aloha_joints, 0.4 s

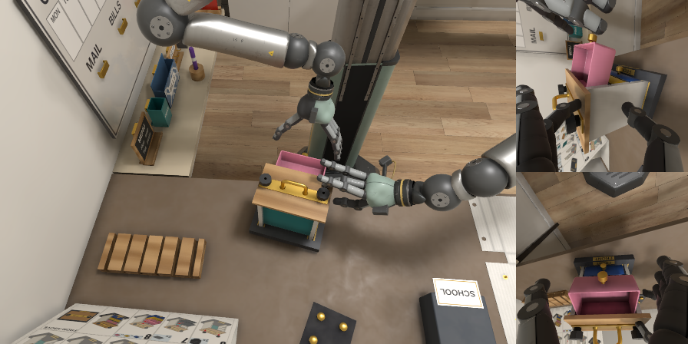R joints 31 58 -107 137 19 -86 6, 253 -204 936, 33 -13 -94, 30 95 -3, 126, tips 0 -86 138, 23 84 141, 0 84 141, -23 84 141. L joints 54 19 -100 77 -25 23 34, 399 -149 933, -25 -84 -49, 15 46 -87, 59, tips 0 39 145, 23 -99 132, 0 -37 147, -23 -103 129. Torso joints 933. Base. Camera 764 -311 1661, -51 -3 -86, 0 100 -3
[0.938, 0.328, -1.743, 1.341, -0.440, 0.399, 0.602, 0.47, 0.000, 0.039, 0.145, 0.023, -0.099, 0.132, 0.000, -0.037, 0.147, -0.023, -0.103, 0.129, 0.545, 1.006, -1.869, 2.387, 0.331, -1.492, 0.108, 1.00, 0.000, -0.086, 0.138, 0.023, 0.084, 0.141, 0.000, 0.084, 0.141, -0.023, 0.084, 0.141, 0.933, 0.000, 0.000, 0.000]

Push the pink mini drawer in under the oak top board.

[0.938, 0.325, -1.747, 1.336, -0.444, 0.389, 0.603, 0.35, 0.000, 0.040, 0.145, 0.023, -0.103, 0.128, 0.000, -0.023, 0.145, -0.023, -0.103, 0.129, 0.659, 1.010, -2.031, 2.379, 0.209, -1.488, 0.412, 1.00, 0.000, -0.086, 0.139, 0.023, 0.084, 0.141, 0.000, 0.084, 0.141, -0.023, 0.084, 0.141, 0.932, 0.000, 0.000, 0.000]
